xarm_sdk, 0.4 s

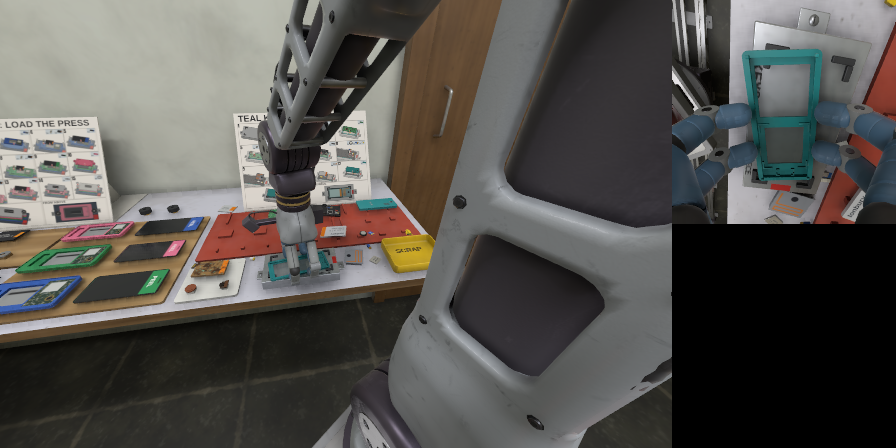R 629 -37 25, 2 2 -100, 94 -35 1, 47, tips 18 -32 131, 18 31 131, -18 31 131, -18 -31 131. Base. Head -41 34. Camera 313 132 368, 63 -54 -56, -66 -76 0
arm.set_servo_cartesian([629.1, -37.4, 25.1, 179.6, -1.6, 69.5])
arm.set_gripper_position(316)
arm.move_thumb(18.4, -31.7, 130.9)
arm.move_index(18.4, 31.1, 130.5)
arm.move_middle(-18.4, 31.0, 130.5)
arm.move_ring(-18.4, -31.0, 130.5)
base.move(0.0, 0.0, 0.0)
head.move(-40.9, 33.9)

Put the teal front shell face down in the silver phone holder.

arm.set_servo_cartesian([629.1, -37.3, 35.5, 179.6, -1.6, 69.5])
arm.set_gripper_position(216)
arm.move_thumb(18.4, -27.7, 129.9)
arm.move_index(18.4, 25.1, 128.6)
arm.move_middle(-18.4, 25.0, 128.6)
arm.move_ring(-18.4, -24.8, 128.6)
